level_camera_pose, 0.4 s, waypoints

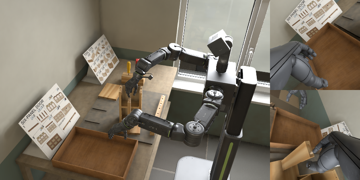R -5 1015 1353, -2 100 -1, -78 -2 -62, 13, tips 12 21 104, 12 57 105, 5 37 62, -8 34 55, -18 33 50. L -73 1083 1064, 1 100 0, 96 -1 -28, 61, tips 12 -2 105, 18 -76 105, 3 -76 105, -11 -77 102, -23 -78 91. Base. Camera 2134, 1 58 81, 100 -2 0
R499754588498600499422498438013t500500500i500500500m500500500r500500500l500500500 L482771516501600500596499472061t500500500i500500500m500500500r500500500l500500500 B500500500

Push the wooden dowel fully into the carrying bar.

R499759588500600500422500438013m500500499l500500499 L482771516501600500596499472062t500501500l500499500
